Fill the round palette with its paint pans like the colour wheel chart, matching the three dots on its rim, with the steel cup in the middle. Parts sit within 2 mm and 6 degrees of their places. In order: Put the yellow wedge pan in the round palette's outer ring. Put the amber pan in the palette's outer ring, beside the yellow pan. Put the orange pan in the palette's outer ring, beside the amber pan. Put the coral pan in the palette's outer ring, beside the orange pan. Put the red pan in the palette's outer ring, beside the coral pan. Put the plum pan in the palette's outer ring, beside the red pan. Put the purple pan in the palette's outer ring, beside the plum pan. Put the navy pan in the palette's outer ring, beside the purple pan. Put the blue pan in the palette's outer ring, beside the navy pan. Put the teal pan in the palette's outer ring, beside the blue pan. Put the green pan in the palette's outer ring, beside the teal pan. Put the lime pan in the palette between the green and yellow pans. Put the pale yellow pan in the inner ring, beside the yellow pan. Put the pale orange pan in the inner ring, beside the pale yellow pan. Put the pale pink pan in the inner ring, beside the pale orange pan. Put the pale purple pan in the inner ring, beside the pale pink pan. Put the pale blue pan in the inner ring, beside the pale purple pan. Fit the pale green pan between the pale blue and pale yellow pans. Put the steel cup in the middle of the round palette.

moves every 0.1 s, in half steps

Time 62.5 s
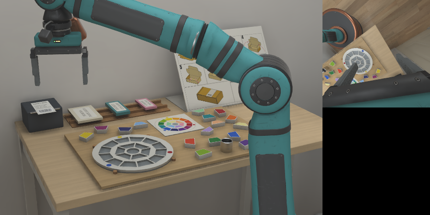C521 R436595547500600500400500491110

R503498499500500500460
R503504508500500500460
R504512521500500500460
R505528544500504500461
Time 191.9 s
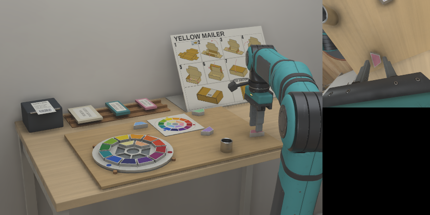C521 R578654613500600500476500597036

hold
hold
R501506498
R501514498
R501520498
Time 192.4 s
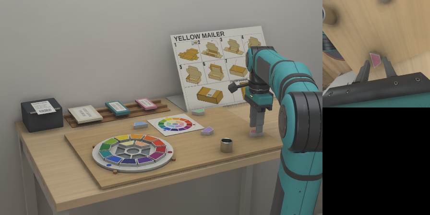C521 R578656613500600500476500597036

R501522498
hold
hold
hold
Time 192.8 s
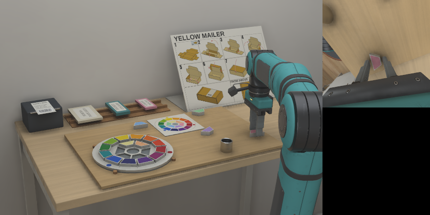C521 R578658613500600500476500597036

R499500497500500500463
hold
hold
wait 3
R500486500
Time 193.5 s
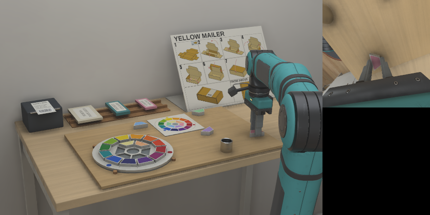C521 R578658613500600500476500597023

R496472498500498500500
R480460491500492500500
R456456480500482500500
R425460467500470500500
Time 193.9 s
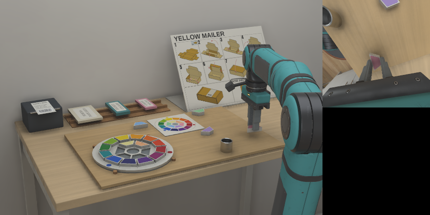C521 R574653612500600500471500596023

R397468456500458500500
R374476448499450502500
R360482442499444502500
R352486438499440502500
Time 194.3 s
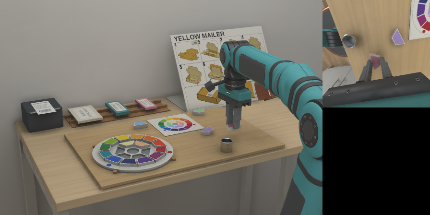C521 R555649604501600500447501585023

R349488437499438502500
R349492437501438503500
R347494436498438504500
R347498436498438504500
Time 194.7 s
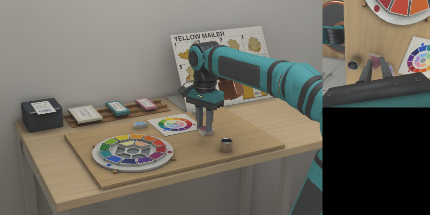C521 R531648595501600500422501562023

R347500436498438504500
R346504438499438502500
R348506439499440502500
R360508442499444502500
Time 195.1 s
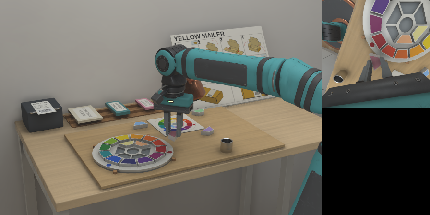C521 R507649585501600500405501533023

R377512447499450502500
R402512459499460502500
R426514469499470502500
R453514479499482502500
